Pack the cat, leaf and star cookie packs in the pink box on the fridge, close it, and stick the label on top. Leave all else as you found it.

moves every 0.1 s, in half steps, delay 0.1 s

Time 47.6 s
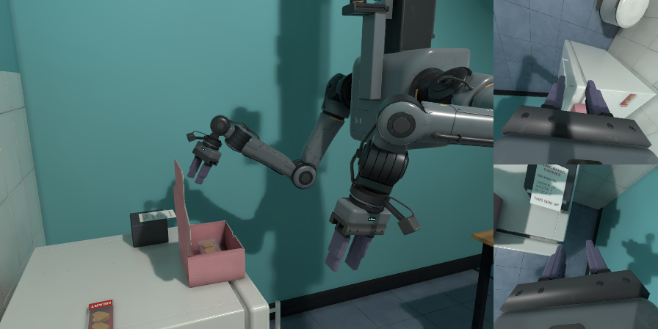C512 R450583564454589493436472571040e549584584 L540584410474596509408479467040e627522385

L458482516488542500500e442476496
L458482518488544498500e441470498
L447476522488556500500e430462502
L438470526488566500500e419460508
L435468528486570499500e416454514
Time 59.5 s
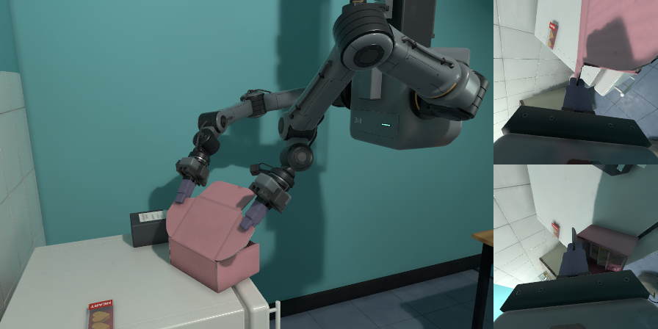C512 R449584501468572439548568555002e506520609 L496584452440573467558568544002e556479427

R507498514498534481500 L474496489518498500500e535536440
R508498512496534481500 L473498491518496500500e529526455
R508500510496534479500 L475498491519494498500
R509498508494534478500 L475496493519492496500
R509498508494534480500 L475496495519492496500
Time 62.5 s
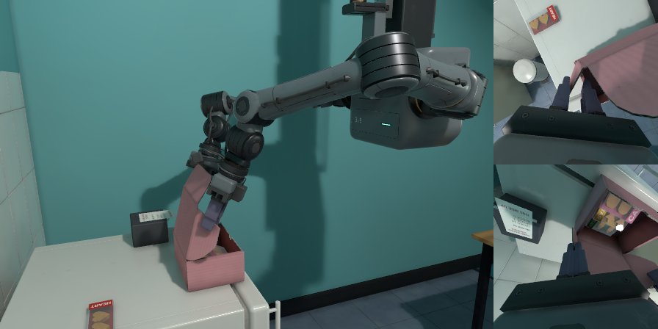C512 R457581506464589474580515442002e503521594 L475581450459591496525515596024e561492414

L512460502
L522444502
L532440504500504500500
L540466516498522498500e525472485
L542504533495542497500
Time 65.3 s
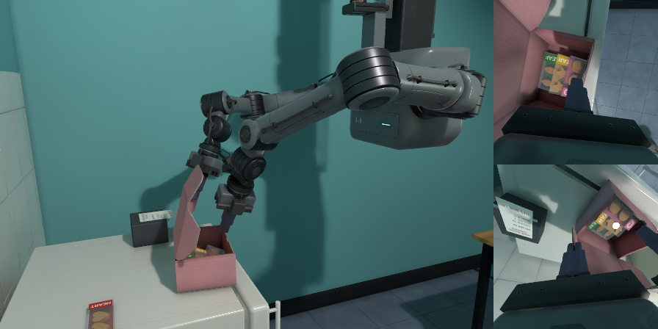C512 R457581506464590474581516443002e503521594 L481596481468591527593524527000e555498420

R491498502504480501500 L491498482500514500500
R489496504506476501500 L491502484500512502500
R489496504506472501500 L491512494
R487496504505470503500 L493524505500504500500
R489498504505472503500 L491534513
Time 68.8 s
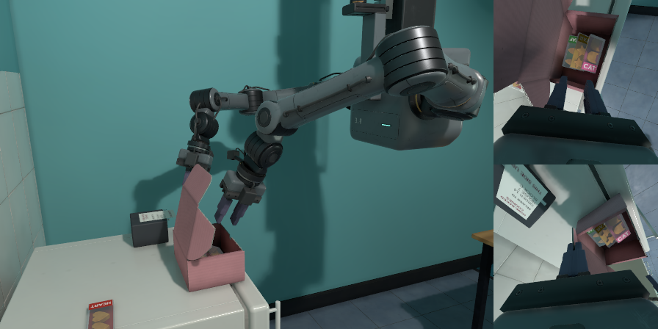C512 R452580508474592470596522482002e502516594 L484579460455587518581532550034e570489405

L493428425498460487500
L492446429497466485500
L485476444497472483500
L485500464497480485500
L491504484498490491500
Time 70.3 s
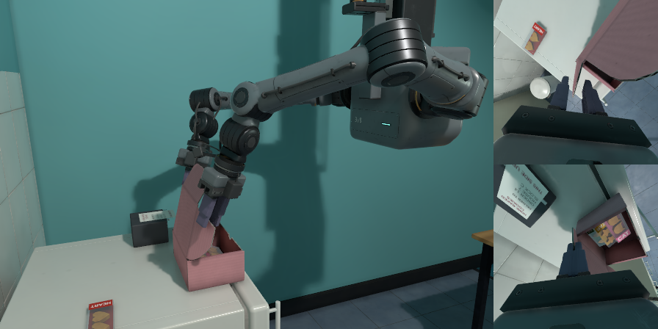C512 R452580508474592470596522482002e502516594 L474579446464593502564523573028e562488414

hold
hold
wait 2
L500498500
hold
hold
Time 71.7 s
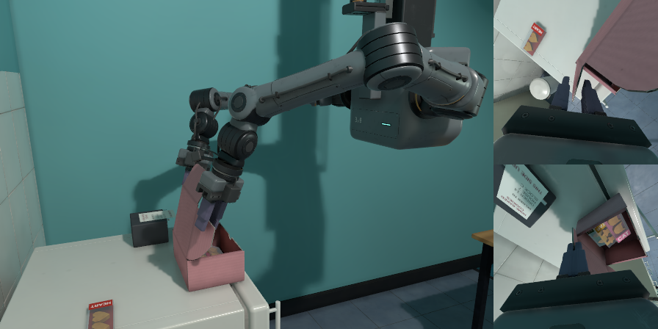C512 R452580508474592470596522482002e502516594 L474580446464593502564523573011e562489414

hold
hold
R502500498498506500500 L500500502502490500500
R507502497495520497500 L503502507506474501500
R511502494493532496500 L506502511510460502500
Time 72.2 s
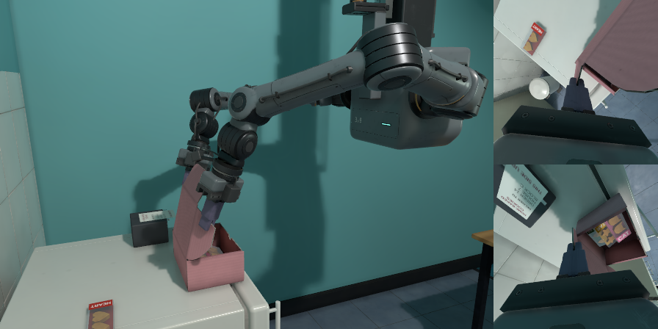C512 R452580508473591470595521478002e502517594 L474580447463593502560522577002e562489414

R514502493491538496500 L509502514512450502500
R516504491489544494500 L507502518514446503500
R516504489489550494500e499502485 L502502519514446501500
R515502487489552494500e496486477 L500502518514448501500
R513500484489552494500e496480479 L500502518514448503500
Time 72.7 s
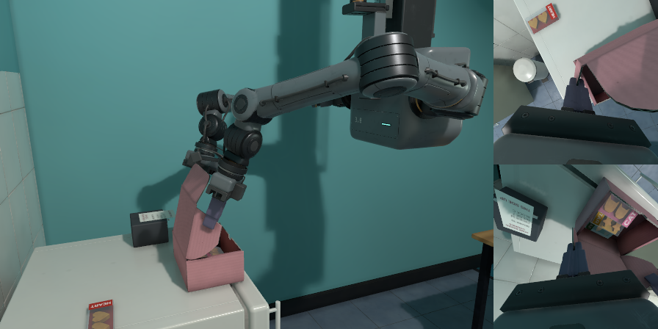C512 R456581505466590475578513439002e502518592 L475580451462592495516512598002e559493415

R516502483487552495500e496478477 L502502519511448504500
R516504483486552499500e497478475 L500502520511448508500
R519510487482548507500 L504508521509452516500
R524518491478542520500 L512516521505458527500e493516505
R529530498473530531500 L520526520496468538500e495516503
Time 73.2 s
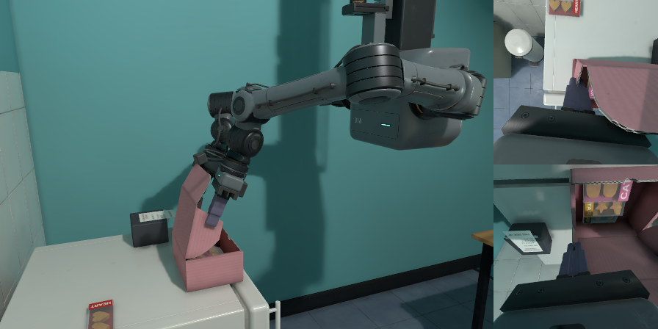C512 R460582501456588481545503411002e502515587 L476581456458590486472503596002e556496419

R528538504473518542500 L527536518491482547500
R525538507477506544500 L526536513487492546500
R519534506484500542500e505514534 L519530508486500540500
R515532507489496536500e497476514 L513526505485504532500
R511532504491494533500 L511526504484504529500
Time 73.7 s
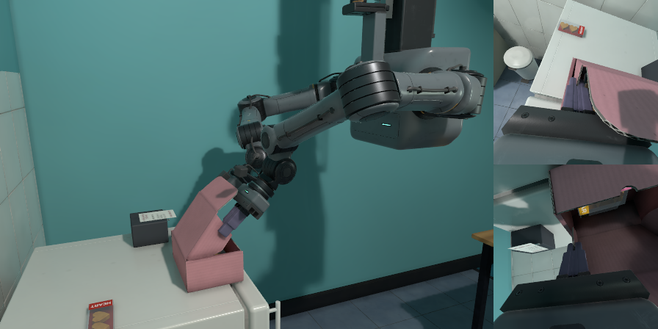C512 R467591502426561473531496405002e503524595 L482590460429565471458495591002e555504420

R511532506491494533500 L511528504482504529500
R507526507494494529500 L510524502485506525500
R501514504499496516500 L506512501491504513500
R498504502 L500502500
hold
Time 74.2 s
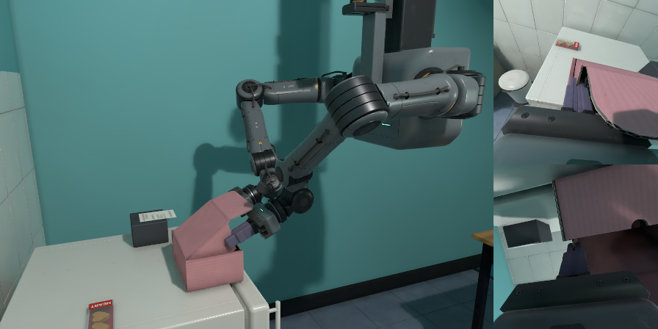C512 R469598503414538466536498407002e501510582 L485596460416542467463498593002e551511425

hold
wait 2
L500500500
L500502500
hold
L500500500
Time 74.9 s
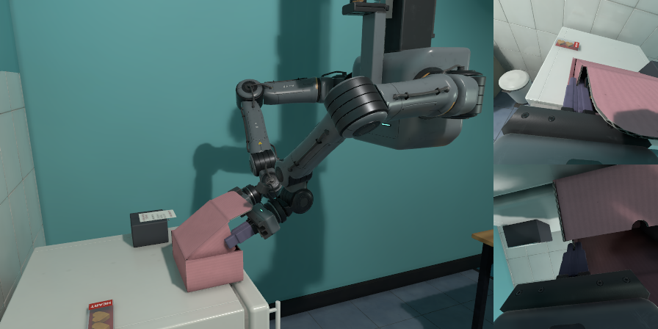C512 R469598503414538466536499407002e501511582 L485597460416542467463498593002e551511425

hold
R498500500500500502528 L500500500500500500540
L500500500500500500540
L500500500500500500540
L500500500500500500540
R500500500 L500500500502500500540
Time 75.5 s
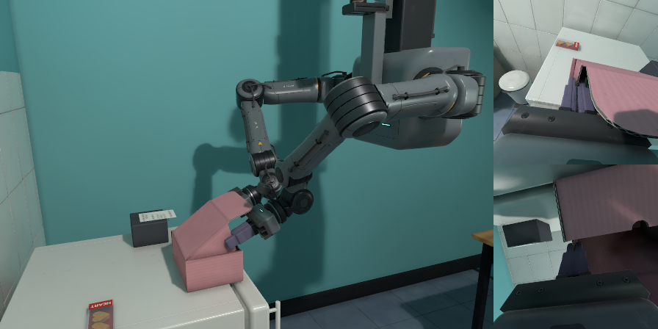C512 R469598503414538466536499407010e501510581 L484597460416542467463499593013e551511425

L500500500502500498540
L500500500500500498540
L500498500500500500540
L500500500500500500540
L500500500500500500533
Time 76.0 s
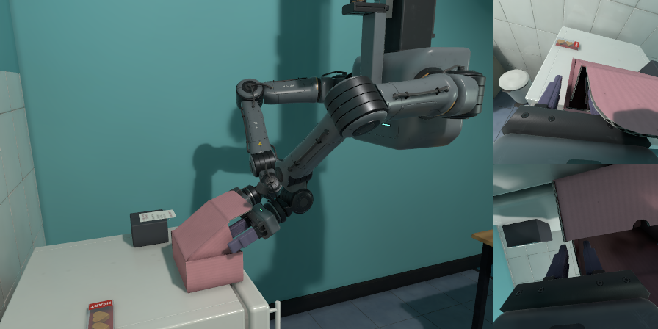C512 R469598504413537466536499407030e501510581 L484596460416542467463498593066e551510425

hold
hold
R502500500
R517492505 L517492507
R540482514 L538482516
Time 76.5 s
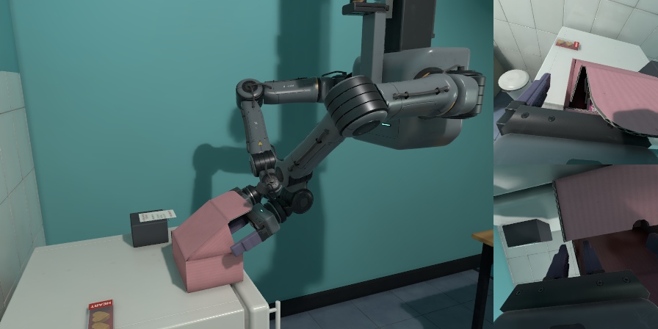C512 R469598504413537466536499407030e501510581 L485596461416542467463498593092e552512424

R551478520508496502500 L554476515501500496500
R551478520520490504500 L558470507502502490500
R544474517531484506500 L551464482503504486500e579560430
R534474515544474507500 L536462444504506480500e574468417
R524472513553468509500 L516464418507508473500e575398413
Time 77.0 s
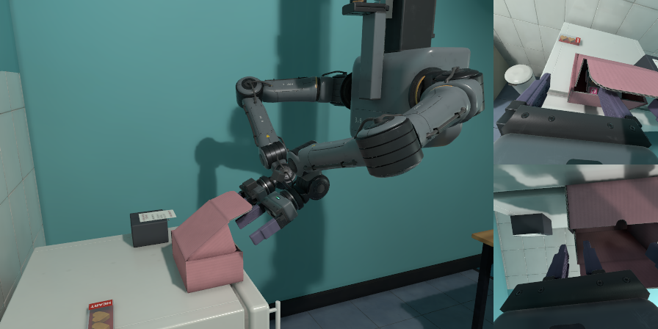C512 R481592508415540465543513410030e501508588 L497589462418549469464499593092e566528410

R514470511555464511500e507508567 L489468410512512470500e585392423
R511472515555462509500e508512561 L465476418516514471500e578424444
R507470518555462511500 L442482435518516471500
R501466516553462513500 L420484453520518471500
R495466513553460511500 L407490475522518474500
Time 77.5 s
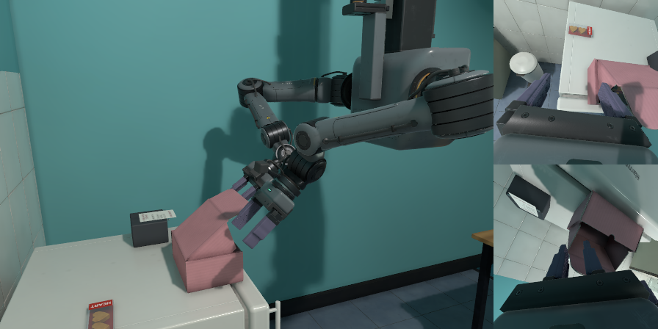C512 R486583513425553461566559454030e503506604 L490582439434574487476496597092e583506394

R495468513553458511500 L404494499521518476500
R495468513553456511500e509430506 L404498524523518478500
R496468509551454510500e510430502 L407500545524518480500
R497468504549454512500 L413502558524516482500
R500468502549452512500 L421502570523516486500
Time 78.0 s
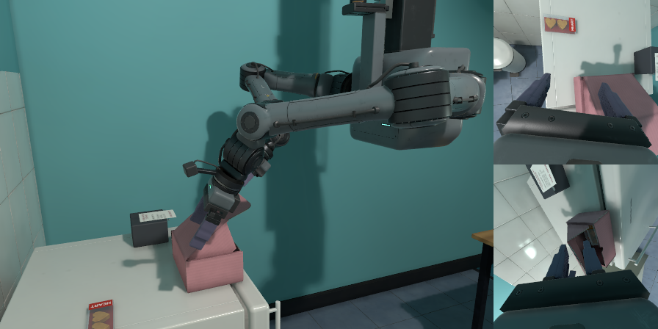C512 R485575515434564461566574511030e505492605 L466581442450586512489480597092e568506405

R501466496549450510500 L433506580523516488500
R502464490547450509500 L444510589525516489500
R504464482547448509500e513446476 L456514597526514491500
R507466475547446507500e514442462 L474524591528512493500
R514466462545446507500 L495534566523512496500
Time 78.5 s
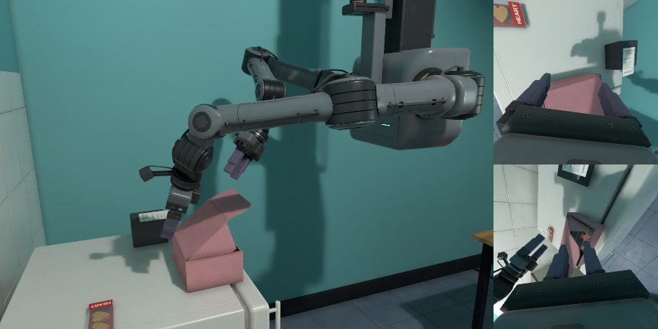C512 R486564513447577465535558574030e509475601 L448583468466584542501456590092e546512435

R518468449544446507500 L505532538516508499500
R524470431546444505500 L505518515
R527474418544446503500 L500504502502500500500
R527486405543450500500e525470374
R524500409539456500500e529484375 L500500498
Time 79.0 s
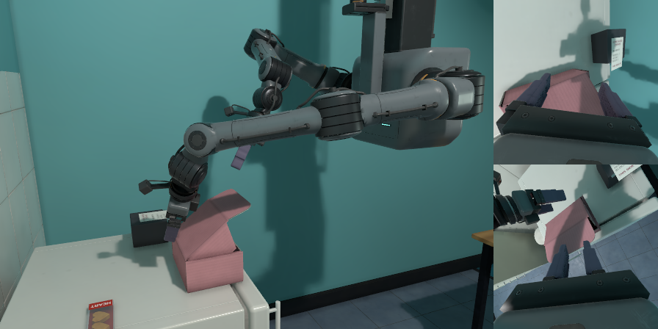C512 R491557498458587474491524597030e512466582 L449589476469580552505447585092e545516438

R516518430531466498500e525502397
R507526456521478498500
R500514482510490500500
hold
hold
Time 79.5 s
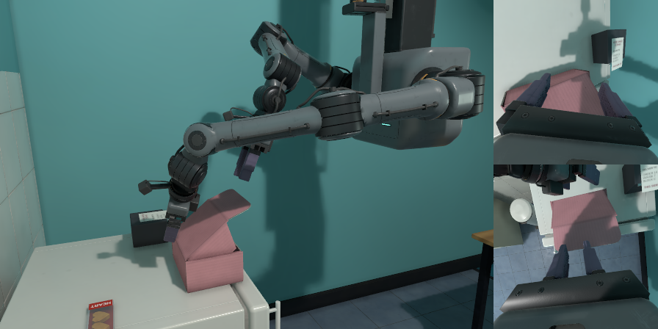C512 R494560481464593487465500593030e518466558 L449589475469580552505447585092e545515437

R500500500
R500508500 L502504500
R504528501 L506518501500504502500
R507546504 L507530504497506504500
R507552504500498498500 L509534504497506504500
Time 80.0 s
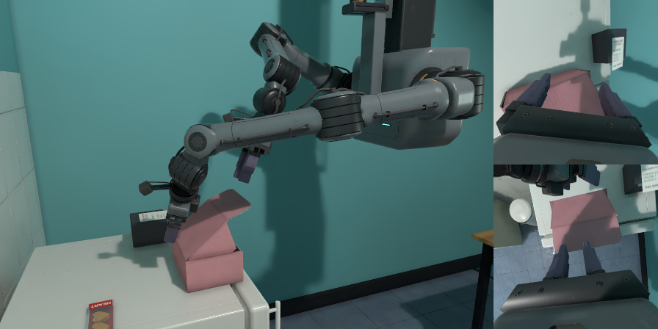C512 R495564482464592487465500594030e516469557 L449591476469580552507447585092e546517437

R505550503 L509530504497506504500
R502548500 L507522504
R502546500 L507514504500504502500
R502544500 L504506501
R498544500e496522489
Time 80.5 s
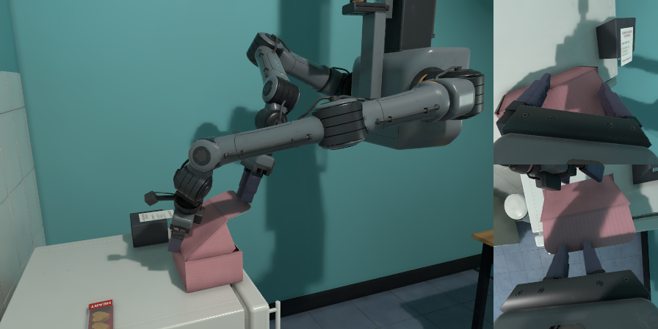C512 R496576482465593487464500593030e514475555 L451597477469580552512449585092e547520436

R492544498e496522489 L504504501498502500500
R489542496e494528491 L506504501498504502500
R481540494e494530489 L506502501497506504500
R477538491e496526489 L508502502499508504500
R474534489 L507502504499508504500
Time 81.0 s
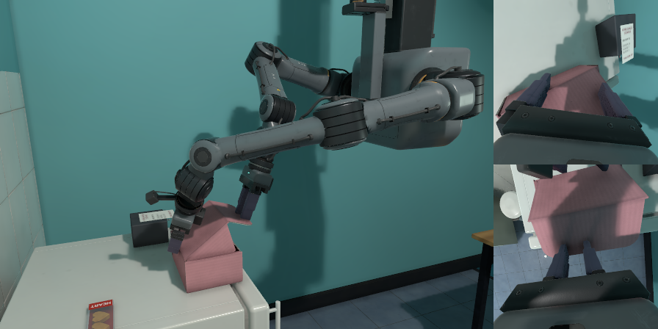C512 R494589481466593487464500593030e512483551 L452597477469580551517452586092e547520434

R470532488 L507502504497508504500
R470526488 L507502504497510504500
R475526491 L509504504497510505500
R485526495 L509504506495512507500
R494522499 L509506506495514507500
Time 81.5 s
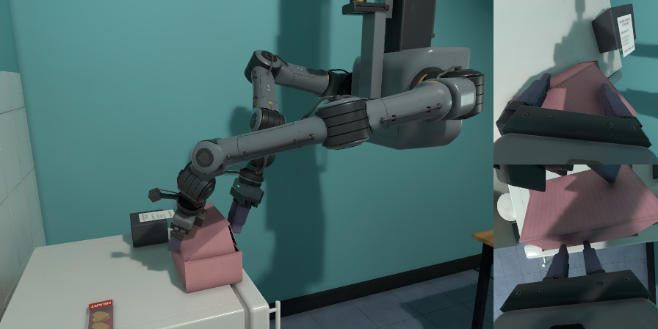C512 R487597479465593487464500593030e512490548 L453598477468580551528456585092e548519432

R500518502 L509508506496514507500
R507514504e492520509 L509512506496514507500
R517504507e488518518 L507516504495512505500
R528494514e493500515 L505516503497508504500
R538482516e498484512 L505512503498504502500
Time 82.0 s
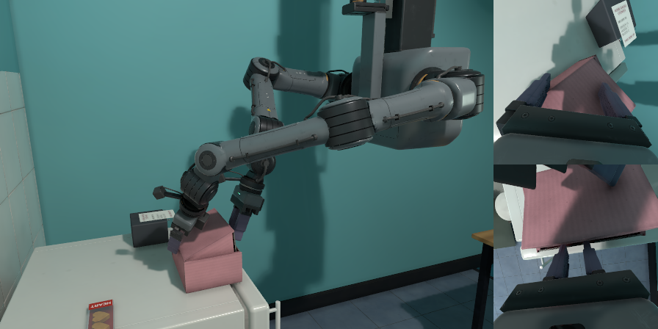C512 R489600479465593486464500593030e510494550 L454599477469580552540462583092e548519431

R544472515e500476512 L504510503498504502500
R544470517e502472511 L504510503
R536476513
R519488508500500500500 L504506501
hold
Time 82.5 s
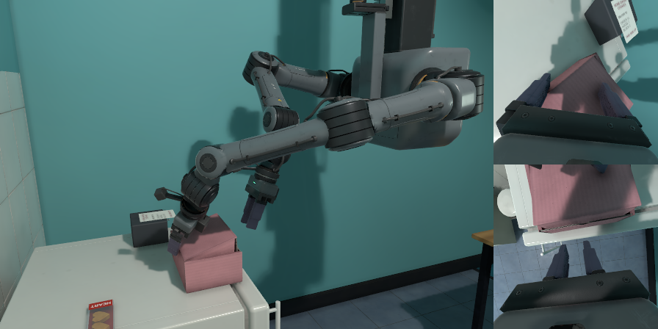C512 R499594483465593486464500593030e510488553 L454600478469580552543463582092e548520431

hold
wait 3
R504502501
hold
hold
hold
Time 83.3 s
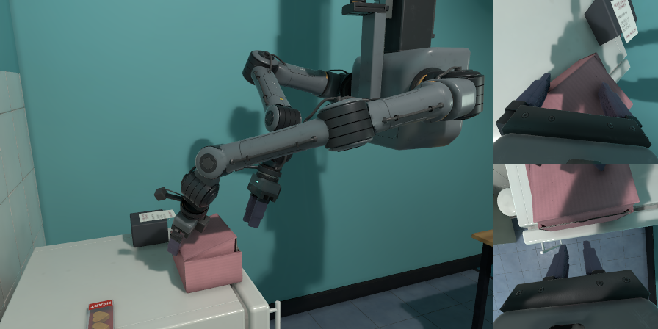C512 R500593484465593486464500593030e510488553 L455601478469580552543463582092e549520431

L500514498498502500500
L496520497
L496522497
L496520497
L496518497
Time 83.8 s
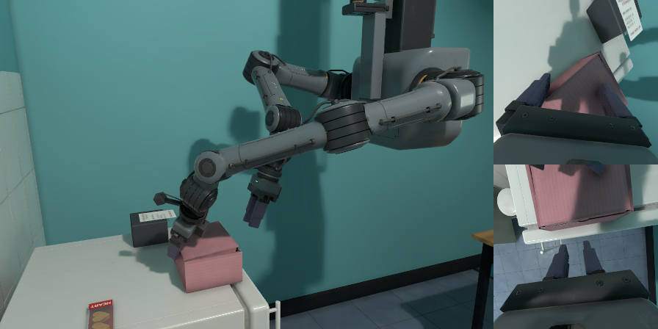C512 R500593484465593486464500593030e510488553 L454604477470580553544463582093e548522434

L498522498
L500522498
hold
hold
R491516516496510497530 L502516498
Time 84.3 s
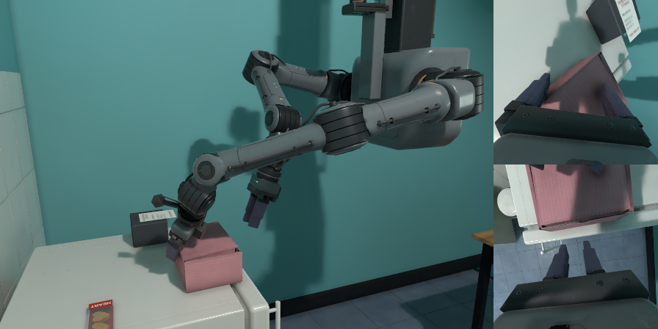C512 R500593484465593486464500593030e510488553 L453604477470578554544461581093e547522435

R477534532493520493500 L504512501
R469546545493526493500 L504506501
R469548545493528493500 L504502501
R471538533493522493500
R472524519495514495500 L502502500
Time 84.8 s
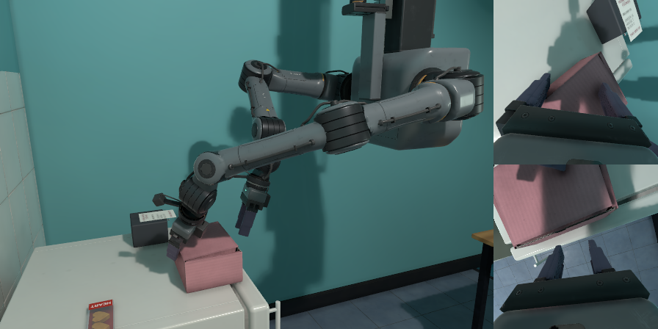C512 R492604493468594488485508599060e505496562 L454604477470580553544463582092e548522434

R476512505
R482502496500502500500
R487500493
R491500496
R493500496
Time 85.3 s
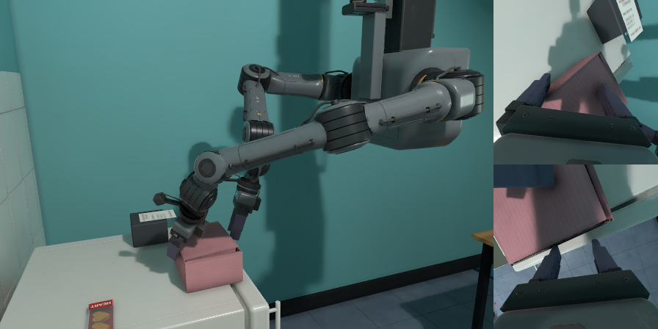C512 R487605493469594488488509599060e505498563 L454604477469580552544463582092e548521434

R493500496
R493500496
hold
R494500499
hold
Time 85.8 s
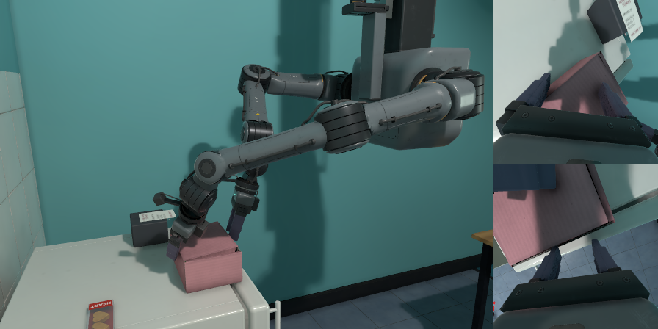C512 R486606493469594488488509599060e505498562 L454603477469580552544463582092e548521434

hold
R494500499
R492500498
R490500498
R488500498
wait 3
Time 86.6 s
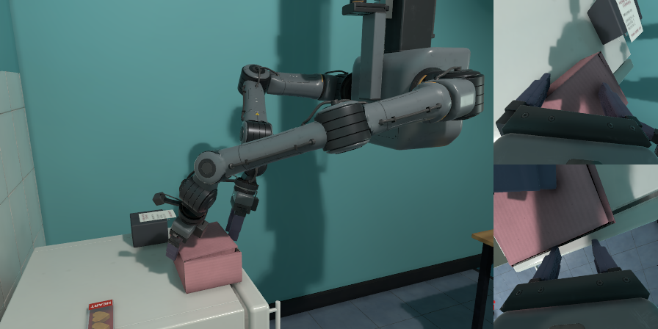C512 R486606493470594488487509599059e505498562 L454603477469580552544464582092e548521434

R488500498
R486500497e504494493 L507504504
R484500497e503494495 L507502505
R484500497 L509502506
R486500497
hold
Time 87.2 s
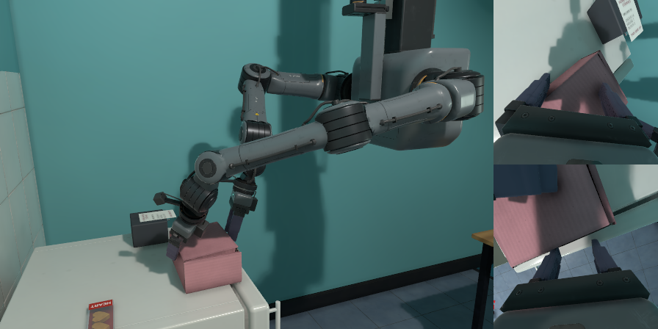C512 R485606492470595488487509599059e505497562 L454603477469580552544464582093e548521433

R488498498
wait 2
R494498499 L505502505
R498498502
R504498503 L503502505
R507500504 L502502502
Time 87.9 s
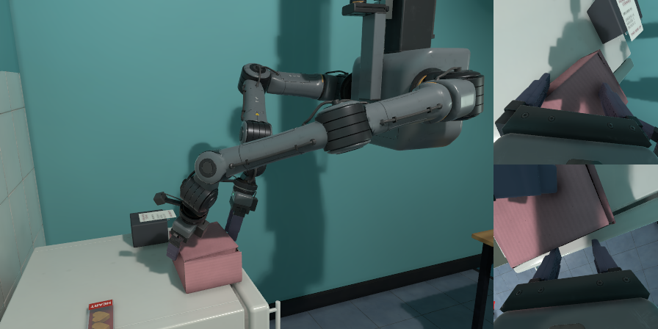C512 R486606493469594488488509599060e505497562 L454603477469580552544464582093e548521433

R509498504 L500502502
R513496505
R523492509 L498506502
R529488510 L498510502
R528480512 L500512502
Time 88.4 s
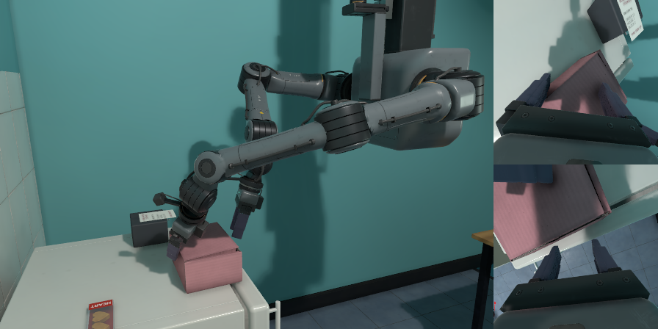C512 R490604494469594488488509599060e505497563 L454604477470580552544463582092e548521434

R527476509 L500512500
R521480508 L500514500
R515486505 L500512500
hold
R502498502
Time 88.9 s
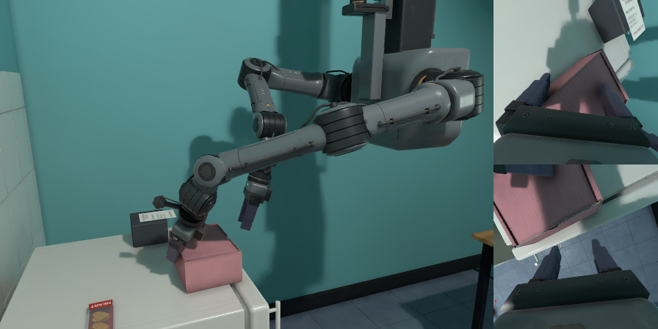C512 R495599496468594488488509599060e505493565 L454605477470579553544462582093e547523435

hold
hold
R500500508484510499470 L492482498494498501460
R494498519466522497500 L485450495494498501460
R478494540452532496500e481518627 L476422495495498503460
R460488557445538499500 L482418486495498503500
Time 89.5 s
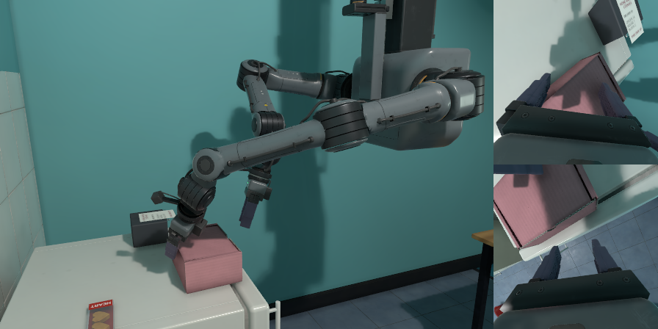C512 R494599499468591476500526597053e502495581 L452598476469581550543465583092e547517435

R446488565447540502500 L513436474488500508500
R438492565451542502500 L552460465479500514460
R433494562452542505500 L574466468469502514460
R424496562453542509500e541564622 L577464481460504508460
R419498567456542514500e543564600 L561476490463504501467
